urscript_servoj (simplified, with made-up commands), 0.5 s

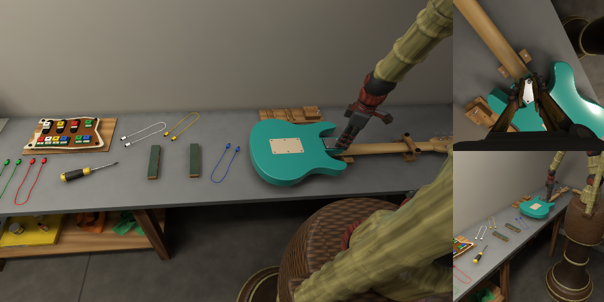R joints 18 21 41 95 1 23 -77, 504 -154 107, 0 1 -100, -85 53 1, 17. Torso joints 392. Base. Camera -89 362 832, 62 -7 -78, -7 -100 3
servoj([0.3185, 0.3623, 0.7128, 1.6668, 0.0139, 0.4013, -1.3382])
rq_move(223)
set_torso([0.392])
set_base([0.000, 0.000, 0.0000])

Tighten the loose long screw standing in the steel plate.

servoj([0.3160, 0.3684, 0.7139, 1.6522, 0.0116, 0.4065, -2.5374])
set_base([0.000, 0.000, -0.0002])
